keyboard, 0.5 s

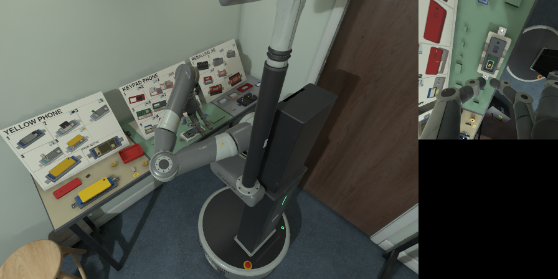R -113 747 851, -8 100 5, 85 9 -52, 7, tips 0 -17 175, 30 123 159, 0 13 176, -30 123 158. Base. Camera 859, 0 72 70, 100 0 0

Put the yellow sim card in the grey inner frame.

> a63 r19 s70 i5 q17 j9 z3 index 0 0 1 middle 0 1 1 ring 0 -2 1
